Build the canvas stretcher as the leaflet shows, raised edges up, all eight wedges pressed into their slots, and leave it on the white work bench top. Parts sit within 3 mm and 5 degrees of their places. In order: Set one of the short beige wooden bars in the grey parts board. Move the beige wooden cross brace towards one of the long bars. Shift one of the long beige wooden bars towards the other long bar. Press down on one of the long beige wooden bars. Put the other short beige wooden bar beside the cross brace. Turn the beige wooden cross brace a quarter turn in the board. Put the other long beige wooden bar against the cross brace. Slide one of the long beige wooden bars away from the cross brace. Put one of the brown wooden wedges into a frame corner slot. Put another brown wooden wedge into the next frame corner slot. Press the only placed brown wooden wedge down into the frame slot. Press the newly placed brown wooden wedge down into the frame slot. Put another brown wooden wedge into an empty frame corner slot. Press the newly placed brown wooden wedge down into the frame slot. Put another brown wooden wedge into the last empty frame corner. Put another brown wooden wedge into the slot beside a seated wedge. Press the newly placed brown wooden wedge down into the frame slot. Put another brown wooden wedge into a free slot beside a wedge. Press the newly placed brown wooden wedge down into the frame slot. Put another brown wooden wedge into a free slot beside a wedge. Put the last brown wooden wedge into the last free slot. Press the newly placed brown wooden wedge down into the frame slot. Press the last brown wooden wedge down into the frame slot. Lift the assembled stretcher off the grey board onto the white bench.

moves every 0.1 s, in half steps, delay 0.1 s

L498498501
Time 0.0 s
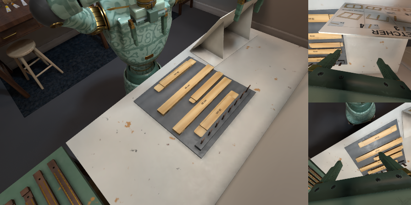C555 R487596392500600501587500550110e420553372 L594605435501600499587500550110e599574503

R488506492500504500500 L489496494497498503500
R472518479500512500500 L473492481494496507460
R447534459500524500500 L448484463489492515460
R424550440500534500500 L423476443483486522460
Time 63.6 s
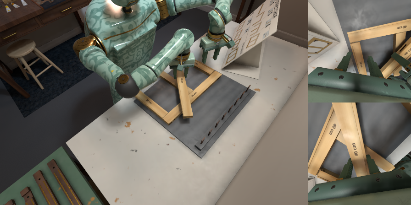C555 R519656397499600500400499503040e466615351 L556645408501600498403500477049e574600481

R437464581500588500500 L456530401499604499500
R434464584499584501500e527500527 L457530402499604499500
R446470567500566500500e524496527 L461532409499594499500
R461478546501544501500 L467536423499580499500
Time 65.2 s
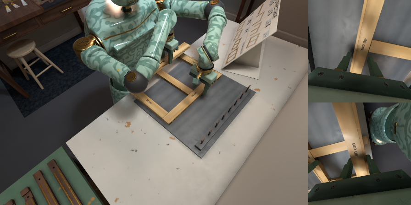C555 R504648417500600500430500572040e473618358 L542663379500600498431501573049e562605449

L499518501
hold
hold
L500498500500500500460
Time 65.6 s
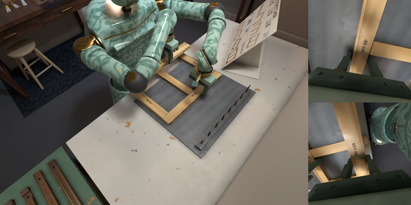C555 R503648417500600500430500572040e473618358 L542666379500600498431501573049e562607449

L500500500500500500460
L499500501500500500490
L499500501500500500490
L499500501500500500490
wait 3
L497500503499498499500
L496500504
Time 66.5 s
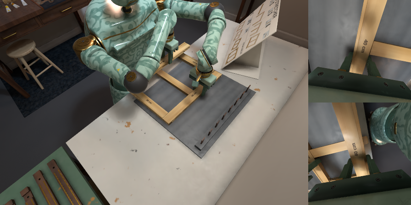C555 R503648417500600500430500572040e473618358 L542666379500600498431501573040e562607449

L496500504500498500500
L497498503504498504500
L497498503507498507500
L499496501507500507500
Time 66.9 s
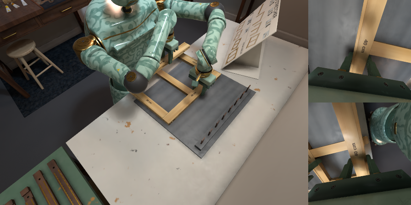C555 R503648417500600500430500572040e473618358 L542666379499600499430500572040e562607449

L499496499508500509500
L504496496
L509496492
L517498483
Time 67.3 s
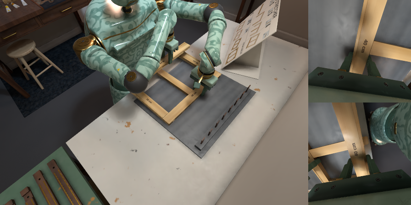C555 R503648417500600500430500572040e473618358 L542666379494600504431494572040e561607447

L526496475
L534496466
L540496461
L540496458
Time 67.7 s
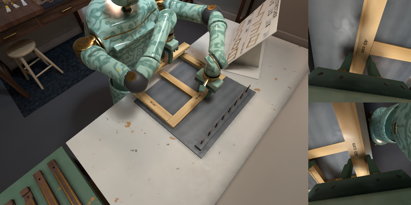C555 R503648417500600500430500572040e473618358 L548666374494600504431493572040e558607443

L539496459
L534496464
R499500501 L531496469
R499510501 L523494478
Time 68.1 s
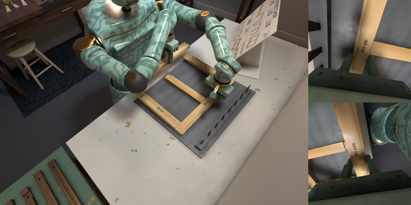C555 R504648417500600500430500572040e473618358 L556666365494600504431493572040e549609434

R499524501 L513496487
R499542501 L504498496497498497500
R499554501 L501498501494498494500
R500548500501500501500 L500498506493500493500
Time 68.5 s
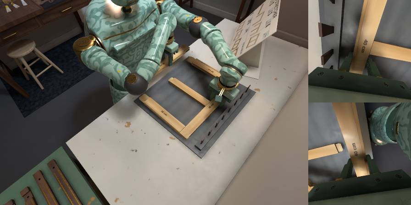C555 R503653417500600500430500572040e472621357 L559667361495600503430495571040e543611430

R499532501 L497500506493502493500
R499514501
hold
hold
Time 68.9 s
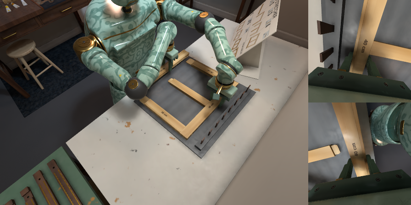C555 R504661417499600501430499572040e471627357 L559667362500600498430501571040e549609434

R499498501
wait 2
R501510501499498499500
R501520501
R501526501
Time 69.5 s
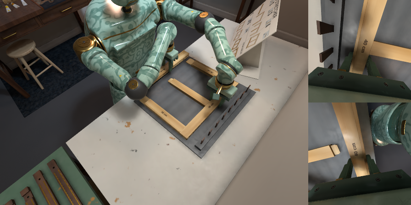C555 R504662417499600500430500571040e471628357 L559667362500600498430501571040e549609434

R503524500499498499500
R504518499
R503510497500496500500 L500498500499500499500
R503504497
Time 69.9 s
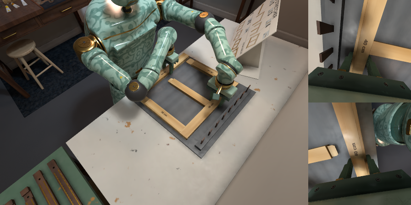C555 R505667417500600500429500570040e471631357 L559667362500600498430501571040e549609434

R503504494
R506506492499496501500
R507506490
R502506487
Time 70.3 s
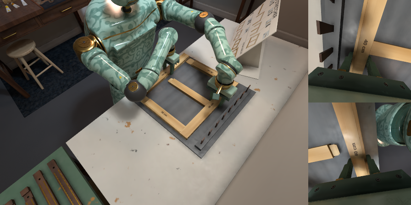C555 R506667416500600500427500568040e470631356 L559667362500600498430501571040e549609434

R499506484
R502506484500504500500
R506506486
R506506489499504501500
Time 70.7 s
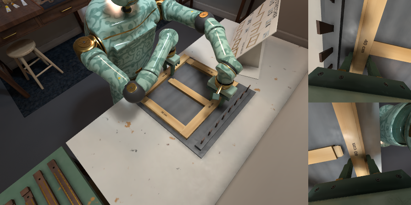C555 R506667413500600500427500569040e469630355 L559667362500600498430501571040e549609434

R506506492499504501500
hold
hold
hold
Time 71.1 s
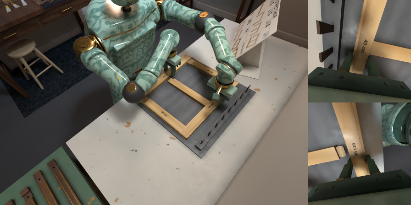C555 R507667412500600500428500570040e469630355 L559667362500600498430501571040e549609434

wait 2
R507504493
R513504487
R514504486
R511504489
R510504490
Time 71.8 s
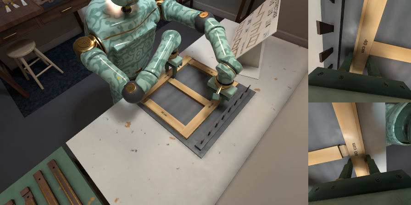C555 R509667411500600500429500570040e468630354 L559667362500600498430501571040e549609434

R510504490
hold
hold
hold
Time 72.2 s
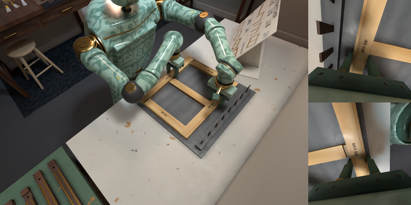C555 R511667409500600500429500570040e468629354 L559667362500600498430501571040e549609434

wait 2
R506504494
R513502490
R513502490
R509502492
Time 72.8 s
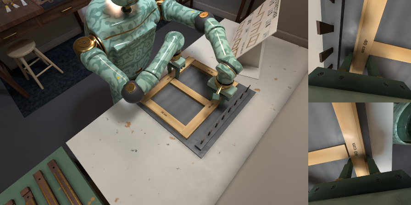C555 R512667408500600500429500570040e468629354 L559667362500600498430501571040e549609434

R506502494
L497498500
hold
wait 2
R503504497499500499510 L496498501500502500510
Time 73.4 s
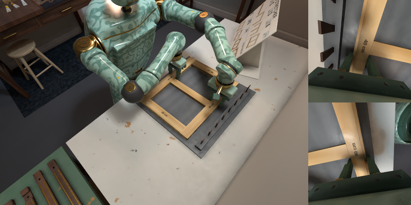C555 R513667407500600500429499570040e468629354 L560666362500600498430502571040e549609434

R503504497499500499507 L496498501500502500507
hold
hold
R499486501 L500488500
